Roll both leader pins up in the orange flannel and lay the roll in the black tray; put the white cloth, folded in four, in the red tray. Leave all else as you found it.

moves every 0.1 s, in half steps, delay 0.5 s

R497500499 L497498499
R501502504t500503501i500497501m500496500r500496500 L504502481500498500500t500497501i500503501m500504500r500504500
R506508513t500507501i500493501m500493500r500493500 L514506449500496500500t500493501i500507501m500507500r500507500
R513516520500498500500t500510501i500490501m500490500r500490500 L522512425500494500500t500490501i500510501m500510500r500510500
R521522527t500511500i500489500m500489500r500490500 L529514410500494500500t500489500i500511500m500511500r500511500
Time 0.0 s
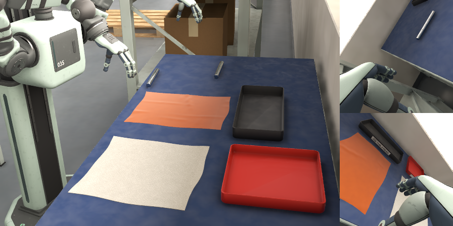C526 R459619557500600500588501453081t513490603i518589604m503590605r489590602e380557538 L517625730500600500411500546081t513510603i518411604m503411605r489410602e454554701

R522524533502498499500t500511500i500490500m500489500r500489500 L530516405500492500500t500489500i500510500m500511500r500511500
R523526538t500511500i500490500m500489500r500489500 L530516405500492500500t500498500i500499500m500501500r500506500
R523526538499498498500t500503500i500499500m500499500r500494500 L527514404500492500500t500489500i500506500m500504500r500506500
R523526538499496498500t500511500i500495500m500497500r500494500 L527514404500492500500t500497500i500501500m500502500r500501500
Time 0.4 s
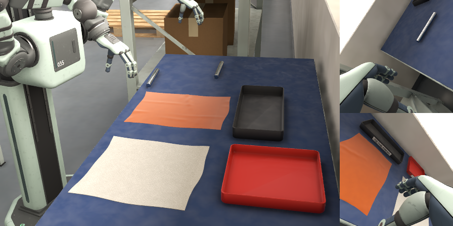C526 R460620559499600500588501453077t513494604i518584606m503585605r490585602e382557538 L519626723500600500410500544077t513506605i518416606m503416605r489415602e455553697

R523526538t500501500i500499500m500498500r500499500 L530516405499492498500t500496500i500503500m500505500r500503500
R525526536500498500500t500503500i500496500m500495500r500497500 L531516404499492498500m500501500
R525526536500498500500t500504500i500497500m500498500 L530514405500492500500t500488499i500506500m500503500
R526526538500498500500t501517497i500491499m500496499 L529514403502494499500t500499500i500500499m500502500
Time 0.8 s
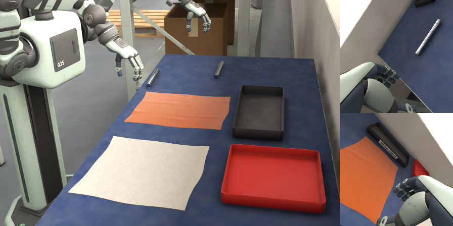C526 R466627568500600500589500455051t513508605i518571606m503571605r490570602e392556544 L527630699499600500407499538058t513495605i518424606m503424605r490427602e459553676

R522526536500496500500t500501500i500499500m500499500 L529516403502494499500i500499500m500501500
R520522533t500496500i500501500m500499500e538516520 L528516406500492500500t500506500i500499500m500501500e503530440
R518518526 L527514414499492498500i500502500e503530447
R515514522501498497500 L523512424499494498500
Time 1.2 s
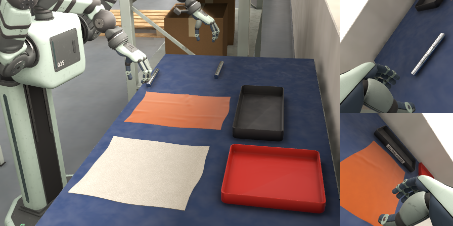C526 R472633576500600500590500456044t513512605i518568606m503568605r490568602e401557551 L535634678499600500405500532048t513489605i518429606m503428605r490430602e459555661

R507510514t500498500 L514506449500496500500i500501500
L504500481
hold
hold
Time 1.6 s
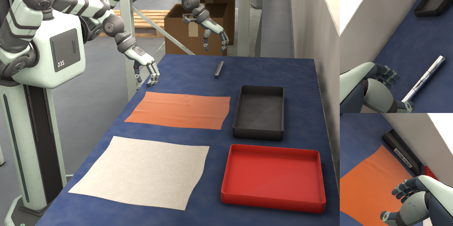C526 R477637583499600500591501458039t513515604i518566605m503567605r490567602e408559555 L541638660499600500404499528048t513490605i518429606m504430605r490430602e459560651

R497498499
L497498499
hold
R496496498
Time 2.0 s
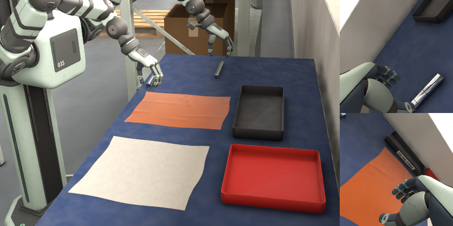C526 R479639585500600500591500459042t513512604i518567605m503567605r490567602e411560557 L544639651500600500403499525048t513491604i518430605m504430605r490430602e459563645

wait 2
L498502501
L499516503
L501532504500498500500
L502540506
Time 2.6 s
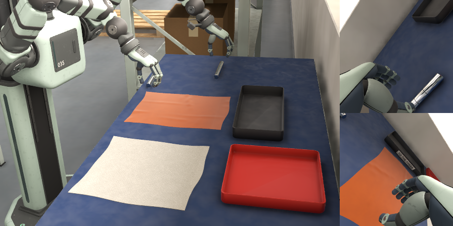C526 R479639585500600500591500459042t513512604i518567605m503567605r490567602e411560557 L544639651500600500403500525048t513491604i518430605m504430605r490430602e459563645

L500542507500498500500
L498536504
L498528501
L497516499
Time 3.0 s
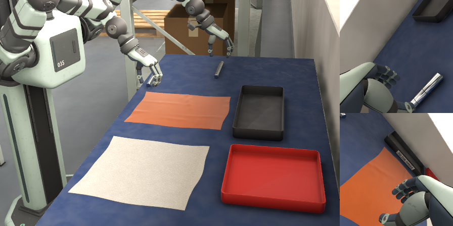C526 R479639585500600500591500459042t513512604i518567605m503567605r490567602e411560557 L544641651500600500403500525048t513491604i518430605m504430605r490430602e460564645

hold
hold
hold
hold
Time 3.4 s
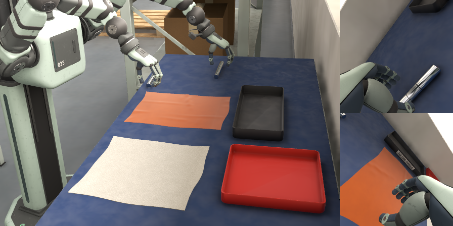C526 R479639585500600500591500459042t513512604i518567605m503567605r490567602e411560557 L544650653499600500403499524048t513491604i518430605m504430605r490430602e464568645

hold
L497496499
hold
L496496501
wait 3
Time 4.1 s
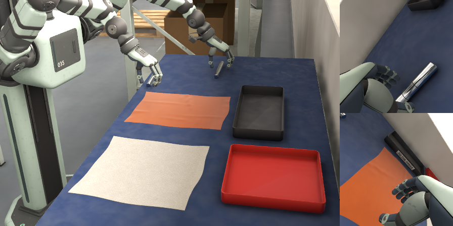C526 R479639585500600500591500459042t513512604i518567605m503567605r490567602e411560557 L544652653500600500403500524048t513491604i518430605m504430605r490430602e464568644

L499500498
hold
L497502499
L498502501
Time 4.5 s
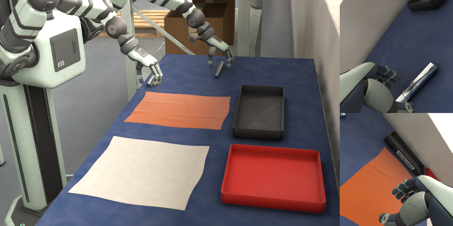C526 R479639585500600500591500459042t513512604i518567605m503567605r490567602e411560557 L544651653500600500403500524048t513491604i518430605m504430605r490430602e464568644

L498502501
L497502499
L497502499
L497502499
hold
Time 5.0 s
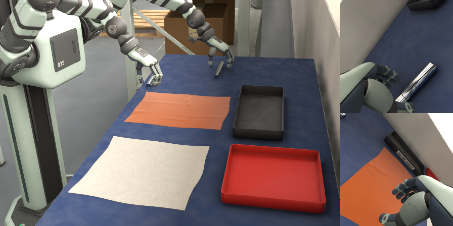C526 R479639585500600500591500459042t513512604i518567605m503567605r490567602e411560557 L544652653500600500403500524048t513491604i518430605m504430605r490430602e464568644

L497502499
L498502501
L498502501
hold
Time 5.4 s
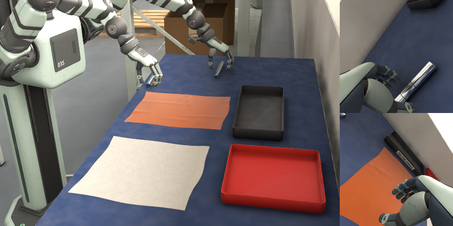C526 R479639585500600500591500459042t513512604i518567605m503567605r490567602e411560557 L544653653500600500403500524048t513491604i518430605m504430605r490430602e464569644

hold
hold
hold
L497500499
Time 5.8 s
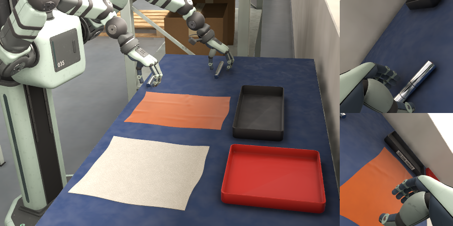C526 R479639585500600500591500459042t513512604i518567605m503567605r490567602e411560557 L544654653500600500403499524048t513491604i518430605m504430605r490430602e464569644

L497502499
L497502499
hold
L497500499
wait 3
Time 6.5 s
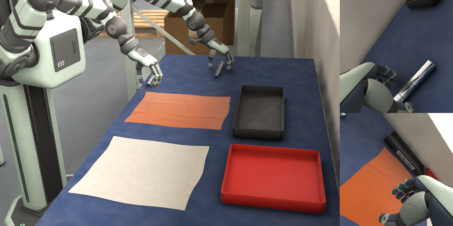C526 R479639585500600500591500459042t513512604i518567605m503567605r490567602e411560557 L544654653500600500403500524048t513491604i518430605m504430605r490430602e465569644

hold
L497500499
hold
L497502499
hold
L498500501
hold
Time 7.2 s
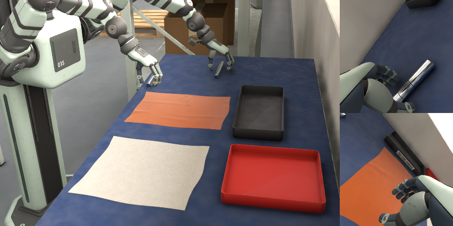C526 R479639585500600500591500459042t513512604i518567605m503567605r490567602e411560557 L544655653500600500403500524048t513491604i518430605m504430605r490430602e465570644

hold
L497498499
hold
L497500499
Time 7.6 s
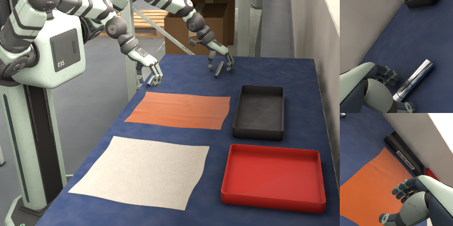C526 R479639585500600500591500459042t513512604i518567605m503567605r490567602e411560557 L544655653500600500403500524048t513491604i518430605m504430605r490430602e465570644

L497502499
hold
L497504499
hold
hold
L497502499
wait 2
L497500499t500496500i500503500m500503500r500503500
Lt500493500i500507500m500507500r500507500
Lt500490500i500510500m500510500r500510500
Lt500489500i500512500m500512500r500511500
L496500501t500489500i500512500m500511500r500511500
Lt500490500i500513500m500511500r500511500
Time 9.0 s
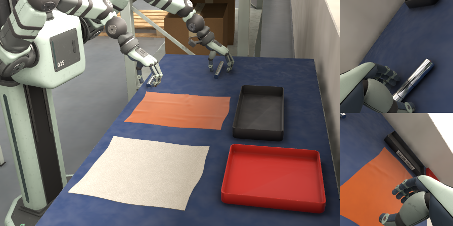C526 R479639585500600500591500459042t513512604i518567605m503567605r490567602e411560557 L544656653500600500403500524048t513491604i518430605m503431605r490430602e465570644

L496500501500500500500t500495500i500508499m500505500r500505500
Lt500503500i500508499m500505500r500505500
Lt500495498m500501499r500505500
Lt501486496i500507498m500504498
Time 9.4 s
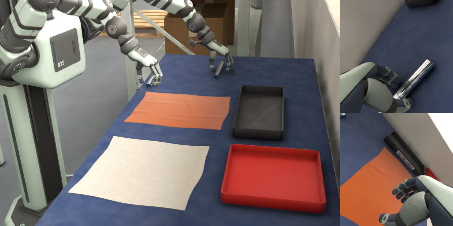C526 R479639585500600500591500459042t513512604i518567605m503567605r490567602e411560557 L544655653500600500403500524028t513481605i518439606m503442605r490441602e465570644

L498500501t502477492i499510496m500504497r500503499
R496500501 L498496501t502476492i499511496m500505498r500504498
R497504499 L498478501m500505498r501505498
R498506501 L497454499i500512495r501504498
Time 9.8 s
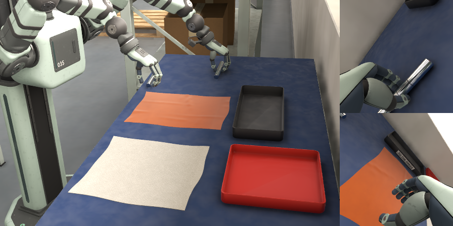C526 R478639585500600500591500459042t513512604i518567605m503567605r490567602e411560557 L544655653500600500403500524016t513477605i518448605m503449606r490448602e465570644

L491440494m501506498
L480438485500502500500r500503499
R496498498 L460452466500508500500e460464498
L441470448500514500500e448456506
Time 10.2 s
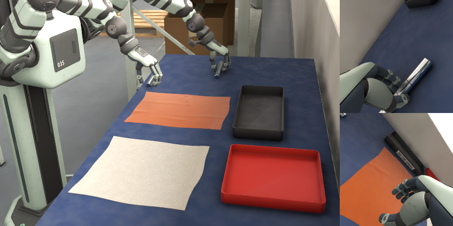C526 R478639585500600500591500459042t513512604i518567605m503567605r490567602e411560557 L544655653500600500403500524012t513475604i517450605m503450605r489451602e465569644

L430480439500518500500e445454511
L427482438502518499500e445456515
L425484440500516500500e449460520
L427486438500516500500e452466523
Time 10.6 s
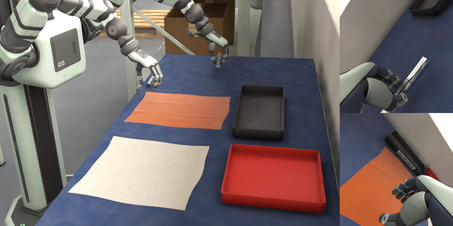C526 R479640585500600500591500459042t513512604i518567605m503567605r490567602e411561557 L542645651500600500403500524012t514475605i518450605m504450605r490452602e460564644

L438486448500514500500t499478491r501504498e464476517
L453488459500512500500e475482517
L473492477e489492512
hold
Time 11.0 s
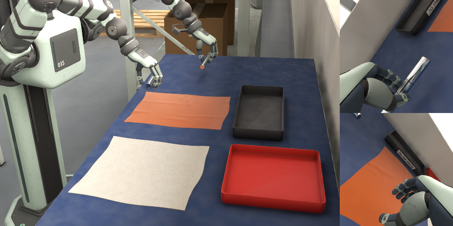C526 R479640585500600500591500459042t513512604i518567605m503567605r490567602e411561557 L527640637500600500407500537012t514475605i518450605m504450605r489451602e444552647

hold
hold
B499501501
B495507511
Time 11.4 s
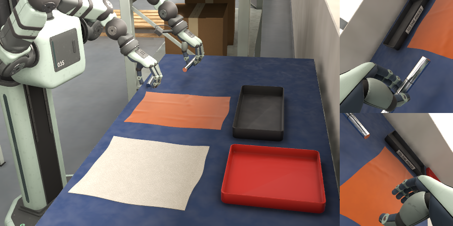C526 R478640585500600500591500459042t513512604i518567605m503567605r490567602e411561557 L515638627500600500411500546012t514475604i518450605m504450605r490452602e438548650

B486517527
B477528544
B471535555
B470537558
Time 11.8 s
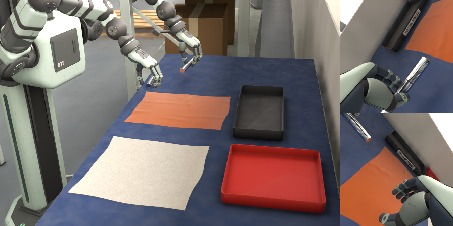C526 R479640585500600500591500459042t513512604i518567605m503567605r490567602e411561557 L514638627500600500411500546012t514475604i518450605m504450605r490452602e438548651

Lt498479492r500503499 B472533552
B479524539
B490512521
hold
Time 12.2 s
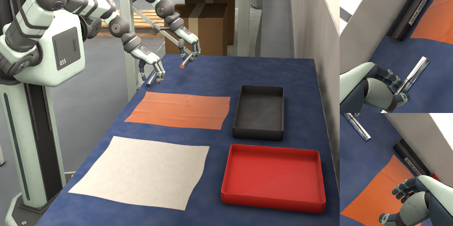C526 R481640605500600501595500468042t513512604i518567605m503567605r490567602e418560576 L513638650500600501407499537012t514475604i518450605m504450605r490452602e432548672

hold
hold
hold
hold
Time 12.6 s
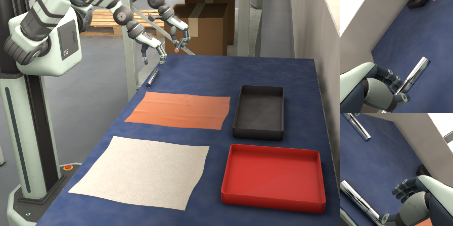C526 R480639638501600499598499481042t513512604i518567605m503567605r490567602e421561594 L506638687500600499403500524012t513475604i518450605m504450605r489451602e426548691

hold
Lr501505498
hold
hold
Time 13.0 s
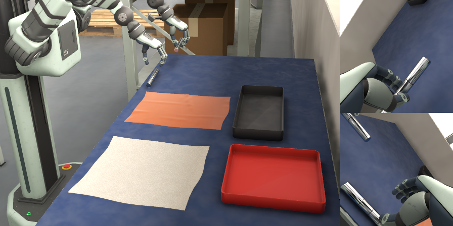C526 R481640637500600501598500482042t513512604i518567605m503567605r490567602e422561595 L506639686499600501403499524012t513475604i518450605m504450605r489451602e425548692

R496500501
R498516504
R499532506
R497542507
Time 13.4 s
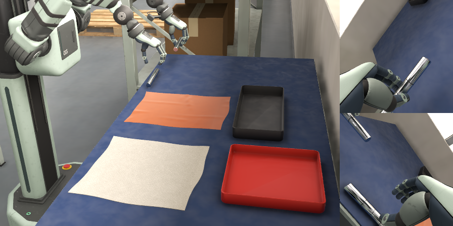C526 R481640638500600500598500482042t513512604i518567605m503567605r490567602e422561595 L506638687500600500403500523012t513475604i518450605m504450605r490451602e425548693

R497542507
R498538504500502500500
R497530502
R498516501
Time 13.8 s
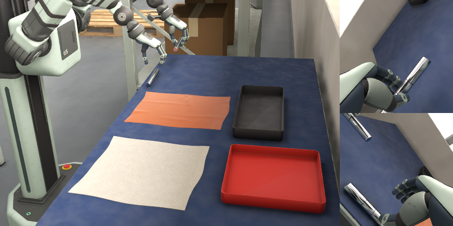C526 R481641638500600500598500482042t513512604i518567605m503567605r490567602e423561595 L506638687500600500403500523012t513475604i518450605m504450605r490451602e425548693

hold
hold
hold
hold
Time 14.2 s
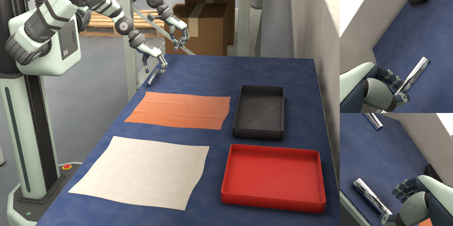C526 R481651639500600500598500481042t513512604i518567605m503567605r490567602e427565598 L506638687500600500403500523012t513475604i518450605m504450605r490451602e425548693

R497500499
R497502499
hold
R497502499
R497502499
R497502499
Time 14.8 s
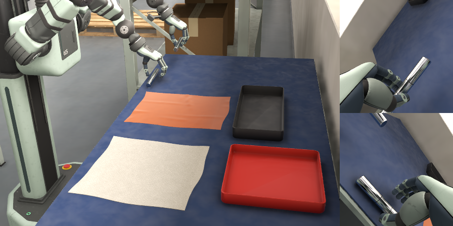C526 R481653640500600500598500481042t513512604i518567605m503567605r490567602e428566599 L506638687500600500403500523012t513475604i518450605m504450605r490451602e425548693

R497502499
R497502499
R497502499
R497502499
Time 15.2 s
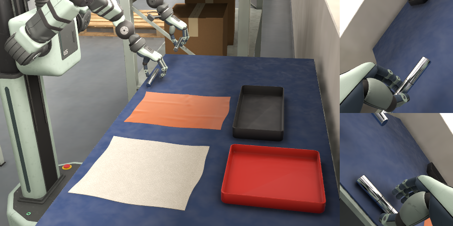C526 R481654640500600500598500481042t513512604i518567605m503567605r490567602e428567599 L506638687500600500403500523012t513475604i518450605m504450605r490451602e425548693

R497502499
R497502499
hold
hold
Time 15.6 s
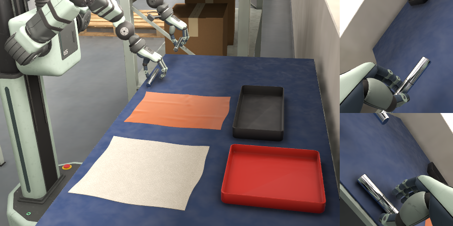C526 R481654640500600500598500481042t513512604i518567605m503567605r490567602e429567599 L506638687500600500403500523012t513475604i518450605m504450605r490451602e425548693

hold
hold
R500500500
R500502500
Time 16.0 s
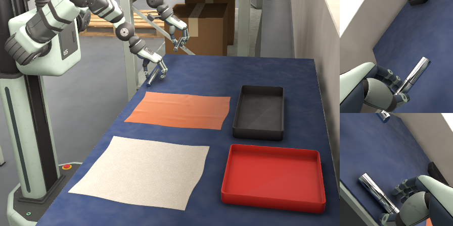C526 R481655640500600500598500481042t513512604i518567605m503567605r490567602e429567599 L506638687500600500403500523012t513475604i518450605m504450605r490451602e425548693

R497502499
hold
R497500499
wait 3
R497502499
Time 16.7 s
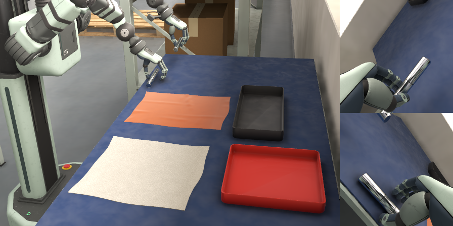C526 R481656640500600500598500481042t513512604i518567605m503567605r490567602e429568599 L506638687500600500403500523012t513475604i518450605m504450605r490451602e425548693

hold
Rt500499500
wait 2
R497500499t500503500i500496500m500497500r500496500
R497498499t500507500i500493500m500493500r500493500
Rt500510500i500490500m500490500r500490500
Rt500511500i500488500m500489500r500489500
Rt500510500i500488500m500489500r500489500
Rt500502500i500496500m500499500r500496500 Lt498480493
Rt501509497i500497498m500501499
Rt502517494i500495497m500500498
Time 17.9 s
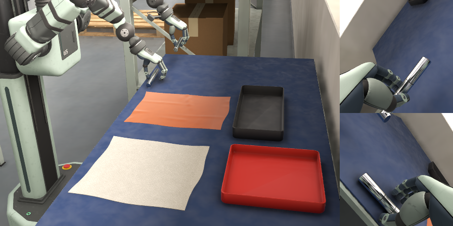C526 R481656640500600500598500481038t513514604i518564605m503564605r490564602e429568599 L506638687500600500403500523012t513475604i518450605m504450605r490451602e425548693

Rt502519493i500493496m500497498
Rt502518494i499491497m500495499r500499500
Ri499488496m500495499r500495498
R497494499t501516495
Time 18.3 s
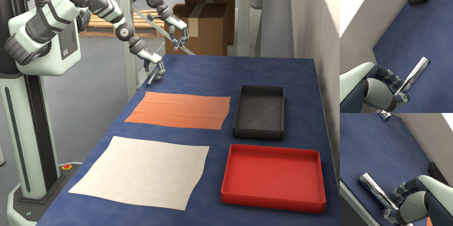C526 R481655640500600500598500481018t513522605i518552606m503553605r490552602e429568599 L505638687500600500403500523012t513475604i518450605m504450605r490451602e425548693

R497474499t501517494i500487496m500495498 L499496503
R496452498t501518494m500495499 L499496506
R495440486t501519493i500487496r501498499
R496440469
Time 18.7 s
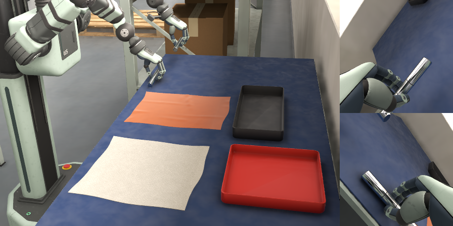C526 R481656640500600500598500481013t513527603i518553604m503553604r489554603e429568599 L506638687500600500403500523012t513475605i518450605m504450605r490451602e425548693

R497458439
R498476412500502500500
R498486397500504500500e467510416 L499496498
R497486396 Lt500479492i499511496r500506497
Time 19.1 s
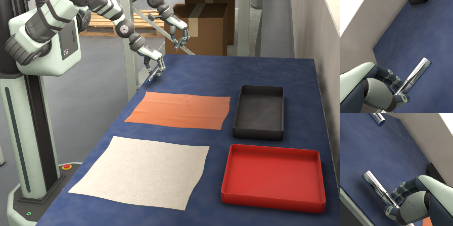C526 R481649639500600500598500481013t513526604i518551605m503552604r489551602e425563597 L506638688500600500403500523012t513475605i518450605m504450605r490451602e425548693

R497488396500502500500
R498486400
R498486400499504498500
R498486400
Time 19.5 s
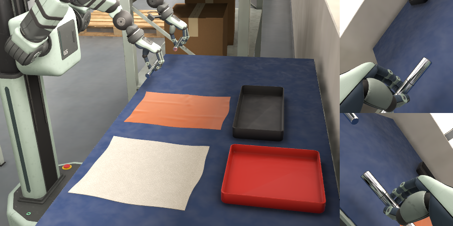C526 R481642627500600500598500480013t513526604i519551605m503552605r490552602e419561587 L506638688500600500403500523012t513475605i518450605m504450605r490451602e426548693

R498488415498502501500m501495498r500499500
R497490432498502501500e474522465
R499492462
hold
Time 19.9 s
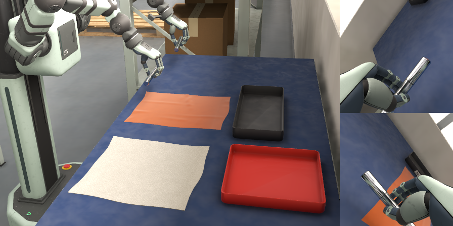C526 R481640604500600501598500479013t513526604i519551605m503552605r490552602e409565569 L506638688500600500403500523012t513475604i517450605m504451605r489452602e426548693

hold
hold
hold
hold
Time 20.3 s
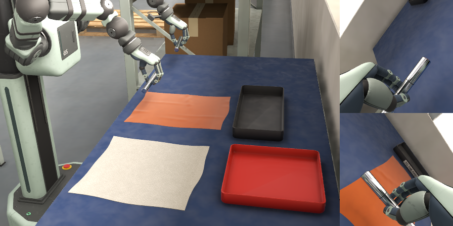C526 R480638585500600500597500477013t513526604i519551605m504552605r490552602e401569558 L506638688500600500403500523012t513475604i517450605m504451605r489452602e426548693

R498494504 Lt498479493i500513495r501504498
L498498504
R498496504
R498496504
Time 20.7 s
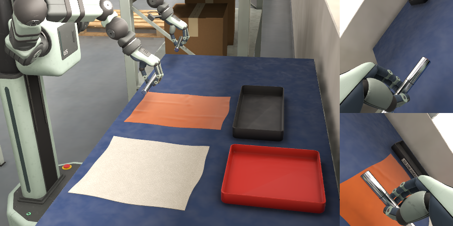C526 R480638583500600500597500476013t513526604i519551605m504552605r490552602e400570557 L506638688500600500403500523012t513475604i517450605m504451605r489452602e426548693

Li499511496r501504498
hold
B501497500
Lt499480493r500503499 B503488500
B505476500
